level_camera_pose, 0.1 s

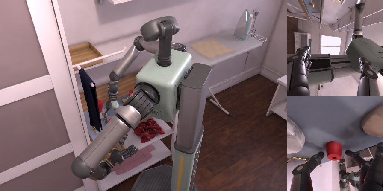R -246 1231 1226, -7 84 -54, 99 0 -14, 56, tips 0 -38 145, 23 102 130, 0 36 147, -23 98 134. L -102 1139 953, 69 -30 66, -28 -95 -15, 126, tips 0 76 145, 23 -74 147, 0 -74 147, -23 -74 147. Base. Camera 2004, -1 63 77, 100 2 0
R438808556493584446599500486056t500500500i500500500m500500500r500500500 L475785488569470566472405485126t500500500i500500500m500500500r500500500 B500500500

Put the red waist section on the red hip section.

R439808556493584446599499486036t500512500m500489500r500504496
